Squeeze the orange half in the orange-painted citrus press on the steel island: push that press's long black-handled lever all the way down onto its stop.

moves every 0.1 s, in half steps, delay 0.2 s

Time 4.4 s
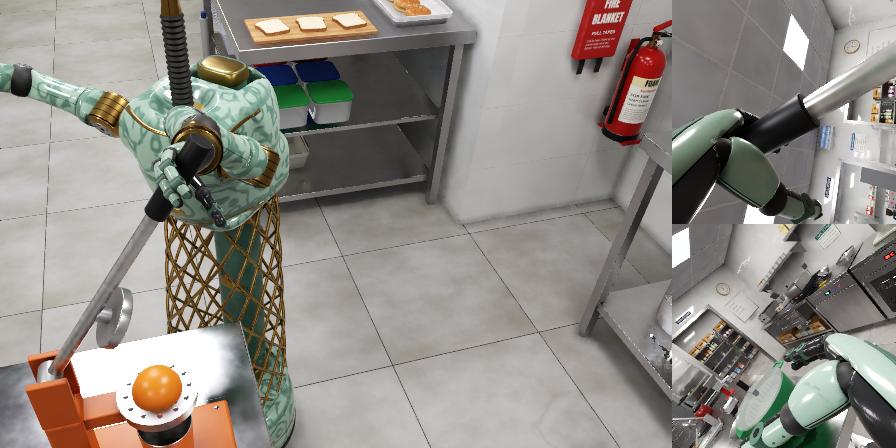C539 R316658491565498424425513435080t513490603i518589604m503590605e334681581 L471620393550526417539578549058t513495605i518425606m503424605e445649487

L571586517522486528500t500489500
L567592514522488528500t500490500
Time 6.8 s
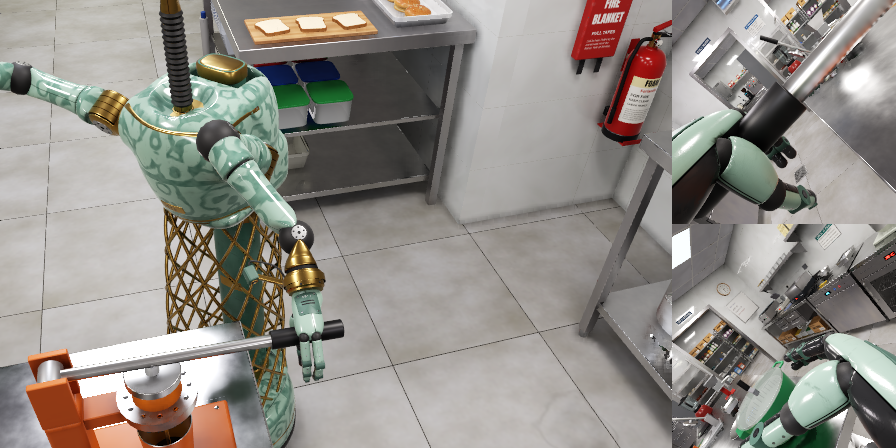C539 R316658492565498424425513435080t513490603i518589604m503590605e333680581 L497704404506592462473538589032t513489606i518444606m503444606e460652477

L506516490t500498499i500494499m500494500
L508500490500500498500t500509499i500485500m500486501
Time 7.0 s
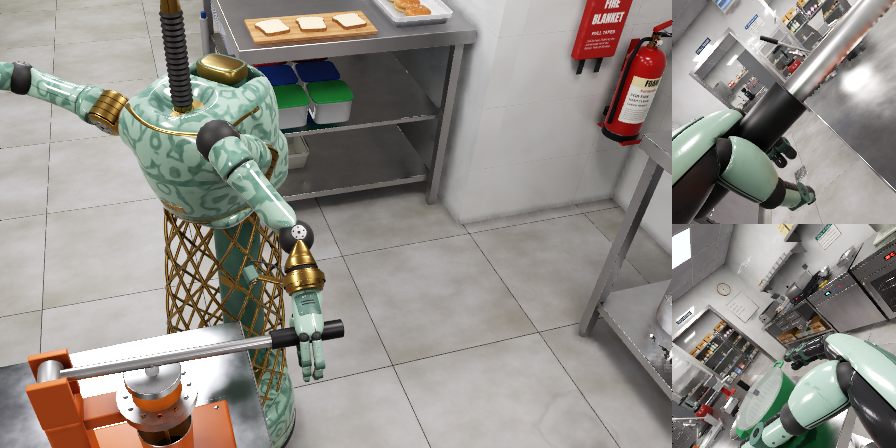C539 R316658492565498424425513435080t513490603i518589604m503590605e333680581 L497703404506592462473538588027t513485606i518445606m503444605e460652477

L508478492501500494500t500521498i500478500m500480501
L510444492499500484500t500530496i500474500m500476501
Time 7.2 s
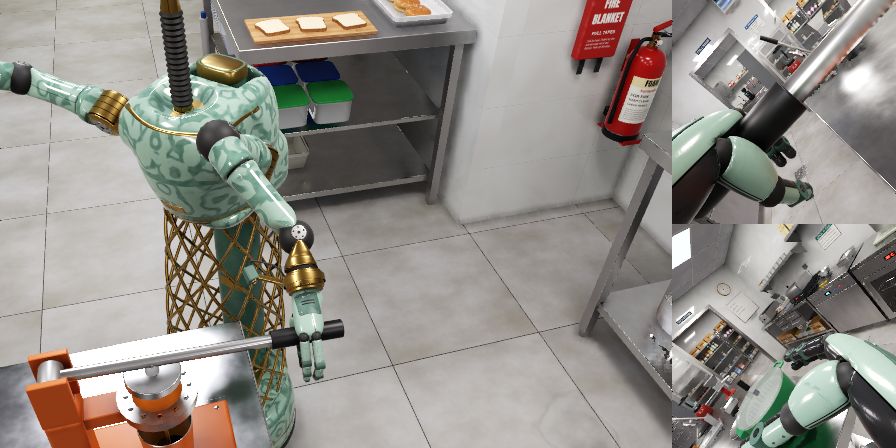C539 R316658492565498424425513435080t513490603i518589604m503590605e333680581 L497703404506592462473538589030t513484605i518442605m503441605e460652477

L511414494496500472500t500529493m500479499
L507408492491502467500t500519493i500489498
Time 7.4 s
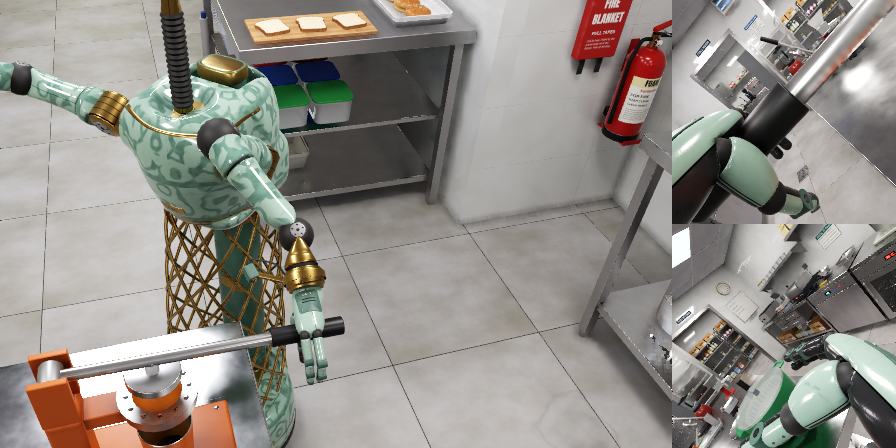C539 R316658491565499424425513435080t513490603i518589604m503590605e333680581 L499698403511592462475540588068t513503604i518422606m503424606e459650480

L502410489487502468500
L497408488483502469500t501502499e465496520
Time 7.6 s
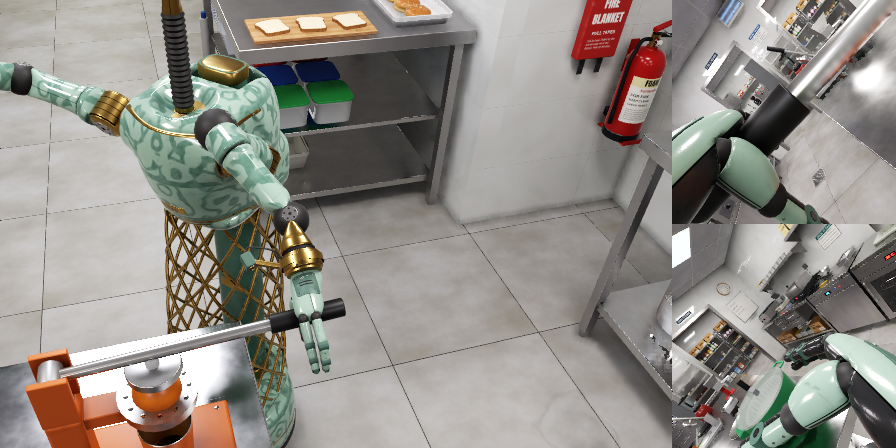C539 R316658491565499424425513435080t513490603i518589604m503590605e333680581 L499690403520590460479543588080t513517601i518414605m503414606e458649481

L491404488479504472500t501497501m500499500
L483404487478506472500t500494503
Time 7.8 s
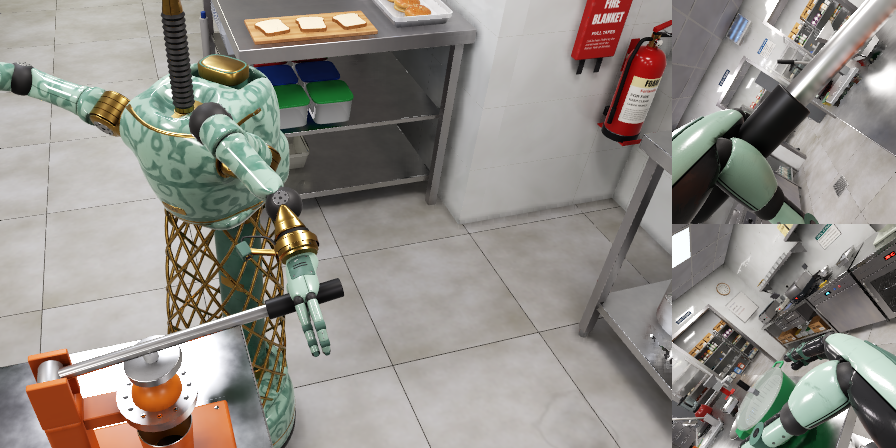C539 R316658491565499424425513435080t513490603i518589604m503590605e333681581 L499677402531583453487552584080t514523597i518412604m503411605e454647485

L475400489478506472500t501493503
L469400488478506474500t499492503
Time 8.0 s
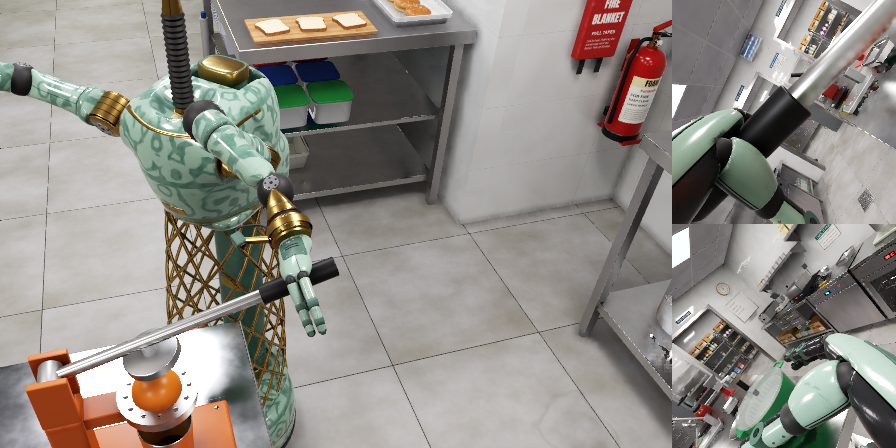C539 R316658491565499424425513435080t513490603i518589604m503590605e333681581 L498670401536577448492558581080t514521598i518411604m503410605e453647486

L463400490476508475500t501493503
L457402491476508473500t501494502
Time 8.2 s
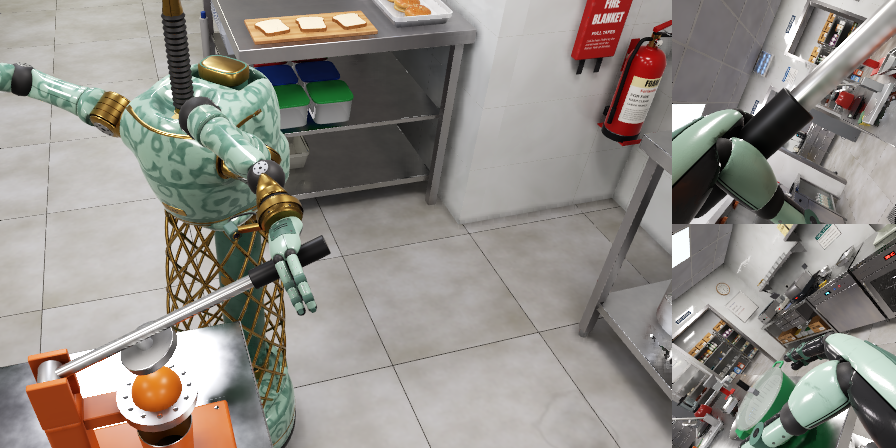C539 R316658491565499424425513435080t513490603i518589604m503590605e334681581 L494656398543567440502566575080t514515601i518411604m503410605e450646489

L451406492476510473500t500496502
L444408490476510473500t499499501
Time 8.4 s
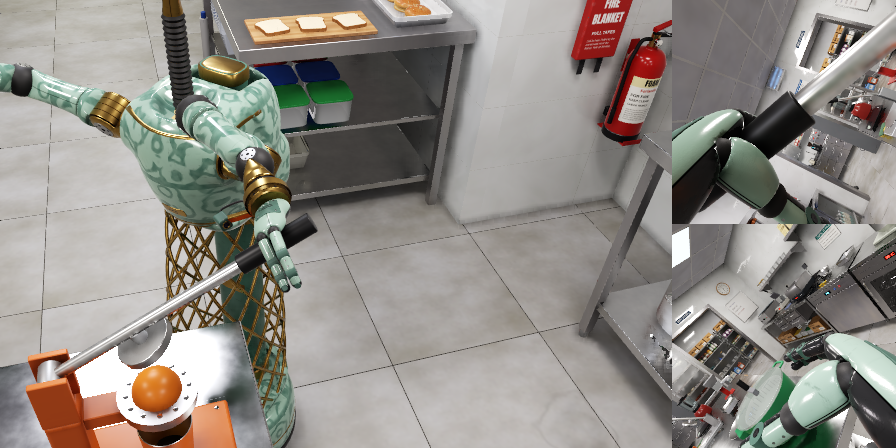C539 R316658491565499424425513435080t513490603i518589604m503590605e334681581 L491649397547560435509570571080t514512602i518411604m503410605e449646489

L442412488478512472500t498501500
L438418487478514472500
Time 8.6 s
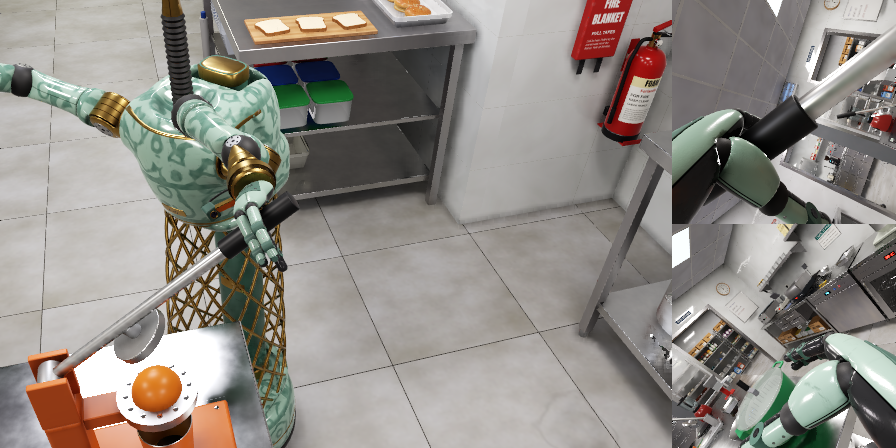C539 R316658491565499424425513435080t513490603i518589604m503590605e334681581 L483636396550547427520575563080t514510603i518411604m503410605e447646490

L433422486478514472500
L427428483477516470500
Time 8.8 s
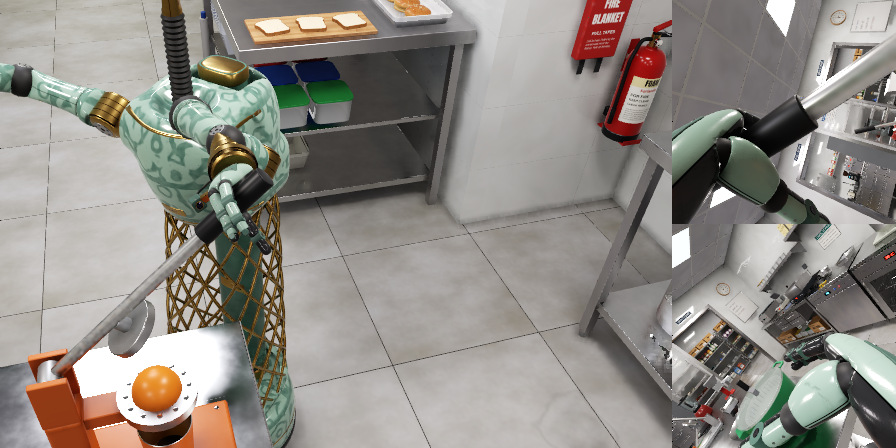C539 R316658491565499424425513435080t513490603i518589604m503590605e334681581 L478629395551539423528577558080t513510603i518411604m503410605e446647490

L426434490478514474500
L433446511481510488500
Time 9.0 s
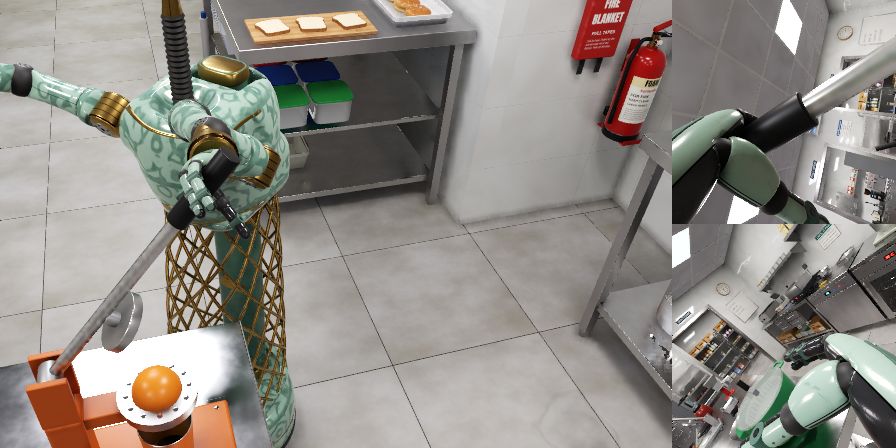C539 R316658491565499424425513435080t513490603i518589604m503590605e334681581 L471621393550528418539578550080t513511603i518411604m503410605e446648489

L446456532484504500500
L469468537488498509500
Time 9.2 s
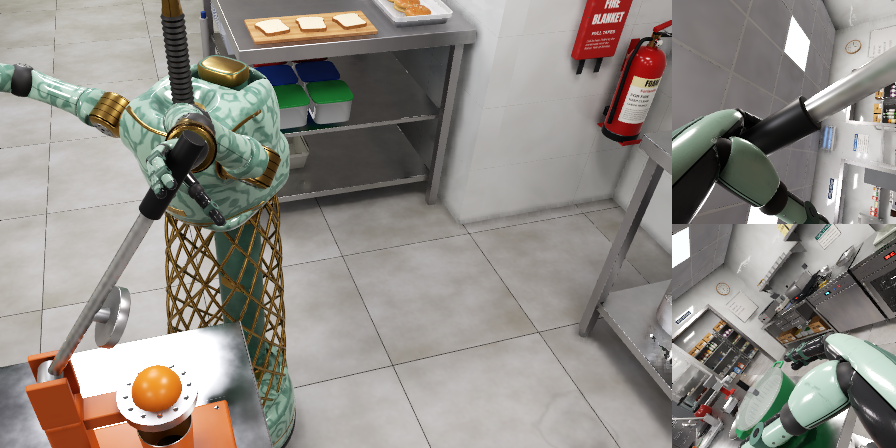C539 R316658491565499424425513435080t513490603i518589604m503590605e334681581 L461613392548516414547578541080t513511603i518411604m503410605e445649488

L493480532491494514500e504478530
L499484531491494516500e520468535
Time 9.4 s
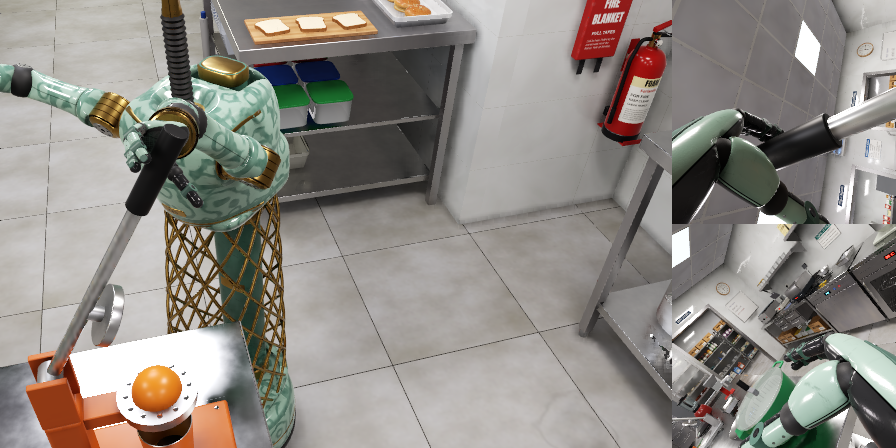C539 R316658491565499424425513435080t513490603i518589604m503590605e334681581 L457610395548514413546580538080t513511603i518411604m503410605e444648489

L497482533491496516500e522472534
L497472544491492523500
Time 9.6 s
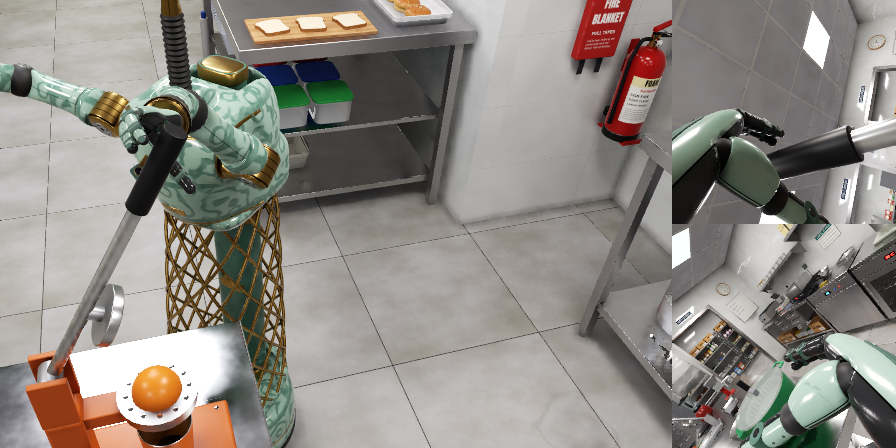C539 R316658491565498424425513435080t513490603i518589604m503590605e334681581 L456607399549514414538585536080t513511603i518411604m503410605e446644495

L501464549488490527500
L504462546490490527500
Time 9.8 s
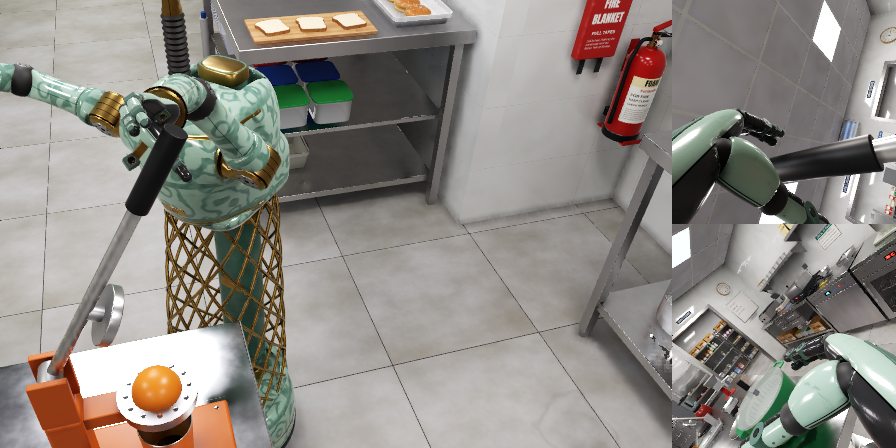C539 R316658491565499424425513435080t513490603i518589604m503590605e334681581 L456604404551515415530589533080t513511603i518411604m503410605e448641499

L505464540491492523500
L508474529494494518500
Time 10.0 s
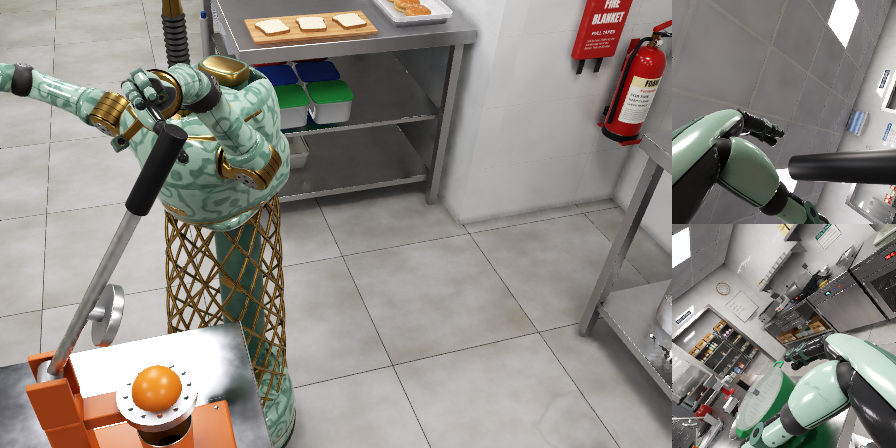C539 R316658491565499424425513435080t513490603i518589604m503590605e334681581 L456600408552516416522592531080t513511603i518411604m503410605e448640500

L508482519494496511500
L508492508497496507500
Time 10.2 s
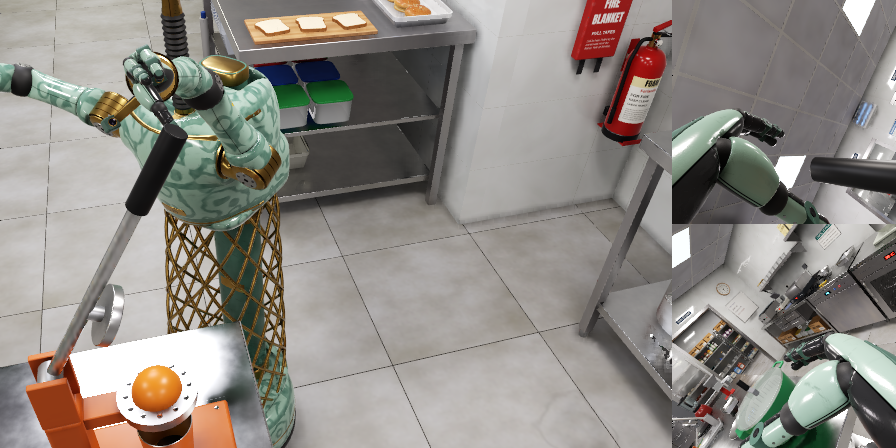C539 R316658491565499424425513435080t513490603i518589604m503590605e334681581 L456597412553518417514595529080t513511603i518411604m503410605e450639501

hold
L504502501500500500500
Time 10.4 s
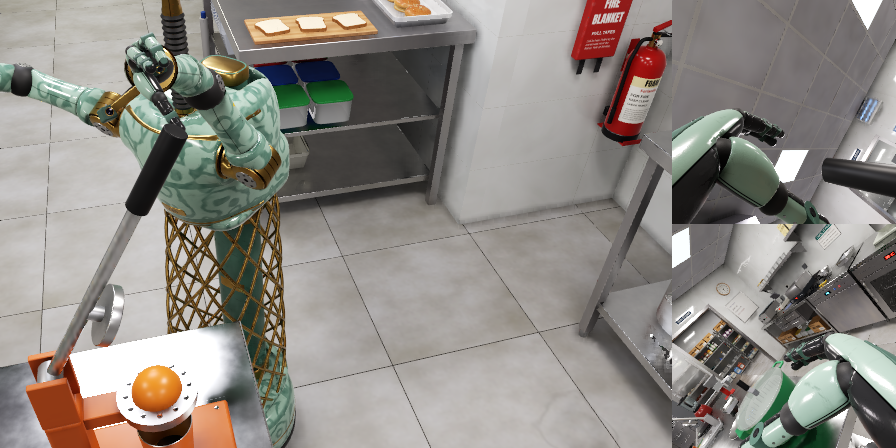C539 R316658491565499424425513435080t513490603i518589604m503590605e334681581 L456595413553519418509596528080t513511603i518411604m503410605e450639500

L503500503
hold
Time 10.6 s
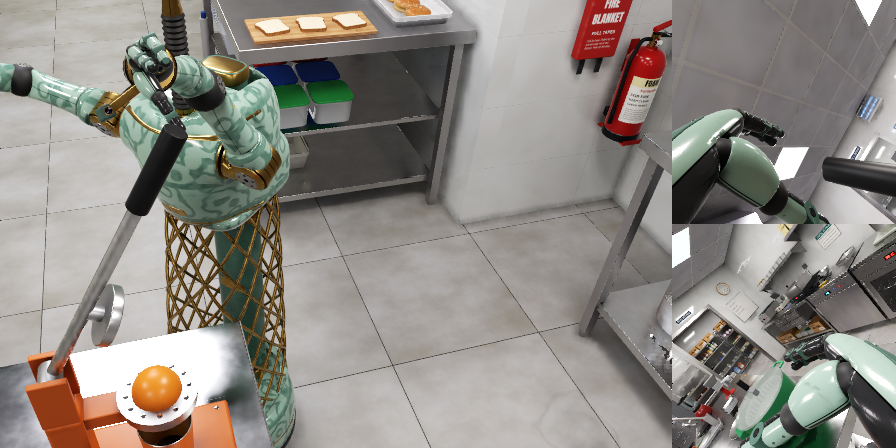C539 R316658491565499424425513435080t513490603i518589604m503590605e334681581 L456595413554519418509596528080t513511603i518411604m503410605e450640500

hold
hold
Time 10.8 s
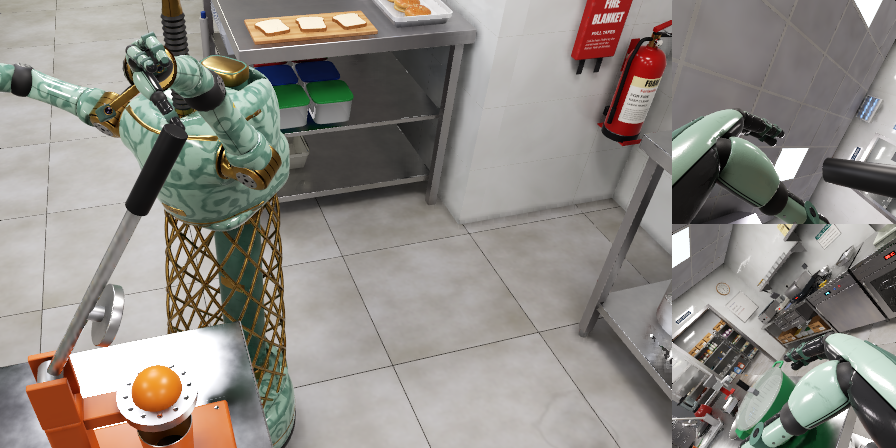C539 R316658491565499424425513435080t513490603i518589604m503590605e334681581 L456595413553519418509596528080t513511603i518411604m503410605e450639500

hold
hold
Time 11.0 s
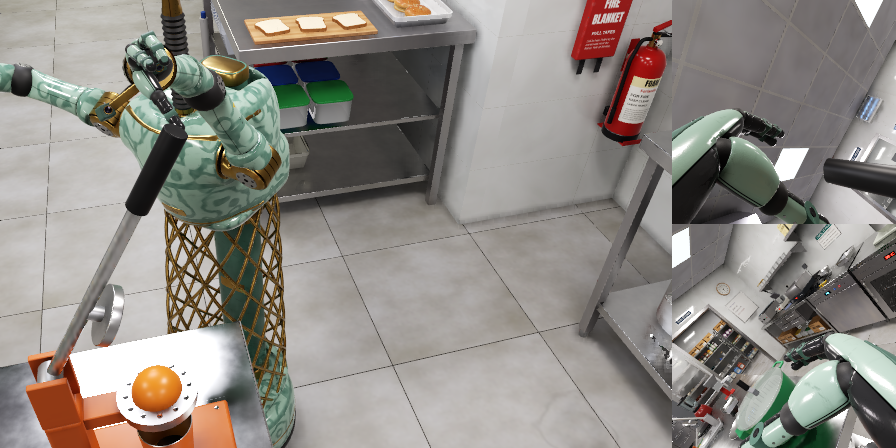C539 R316658491565499424425513435080t513490603i518589604m503590605e334681581 L456595413553519418509596528080t513511603i518411604m503410605e450639500

hold
hold
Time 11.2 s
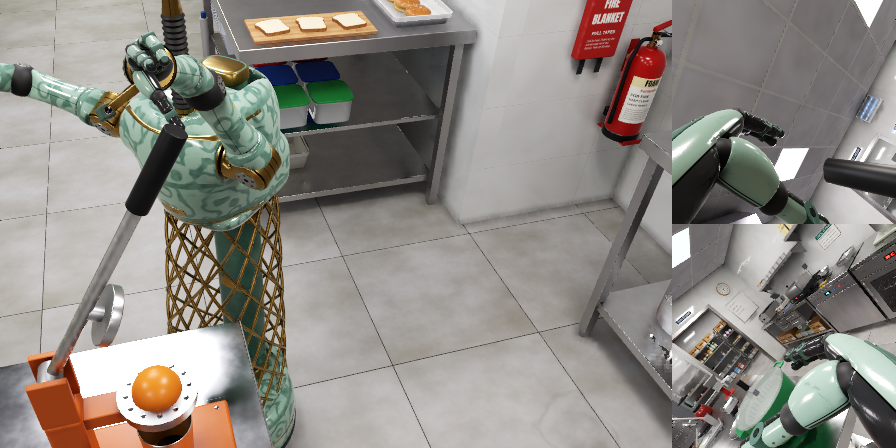C539 R316658491565499424425513435080t513490603i518589604m503590605e334681581 L456595413553519418509596528080t513511603i518411604m503410605e450639500

hold
hold
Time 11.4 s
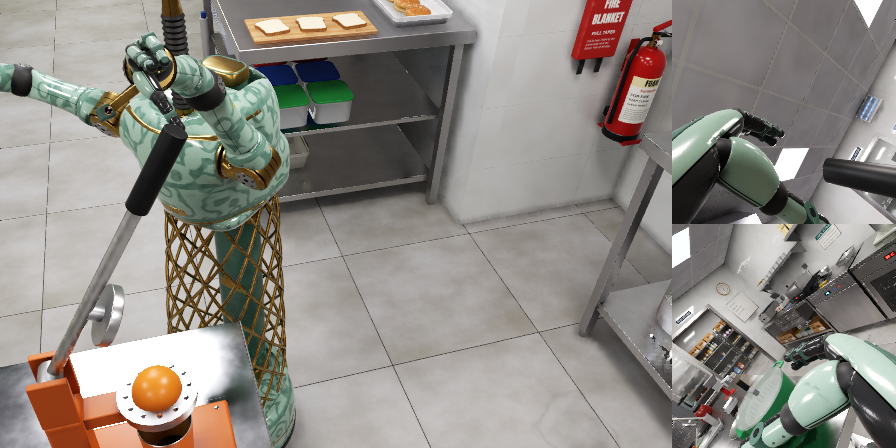C539 R316658491565499424425513435080t513490603i518589604m503590605e334681581 L456595413553519418509596528080t513511603i518411604m503410605e450639500

hold
hold
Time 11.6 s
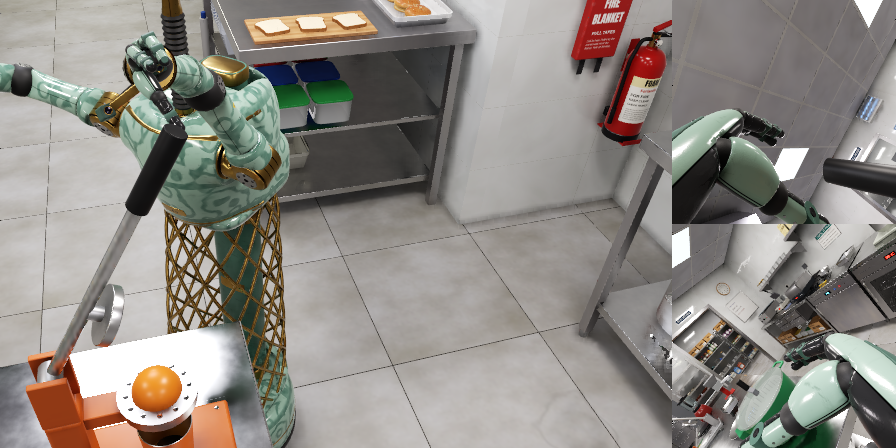C539 R316658491565499424425513435080t513490603i518589604m503590605e334681581 L456595413553519418509596528080t513511603i518411604m503410605e450639500

done
